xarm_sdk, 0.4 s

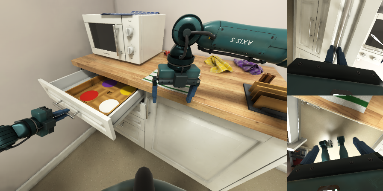R 405 -97 189, 0 0 -100, 0 -100 0, 110. L 481 387 36, 87 -32 -38, 34 -17 93, 12. Base. Head 0 38. Camera 116 1 430, 79 0 -62, 0 -100 0
right.set_servo_cartesian([405.2, -97.4, 188.6, 180.0, 0.1, 0.0])
right.set_gripper_position(850)
left.set_servo_cartesian([480.6, 387.3, 35.7, 112.2, -2.1, 69.0])
left.set_gripper_position(96)
base.move(0.0, 0.0, 0.0)
head.move(0.1, 38.0)

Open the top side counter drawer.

right.set_servo_cartesian([404.8, -98.0, 188.9, 180.0, 0.0, 0.0])
left.set_servo_cartesian([473.7, 392.5, 35.7, 112.3, -2.1, 69.1])
left.set_gripper_position(2)
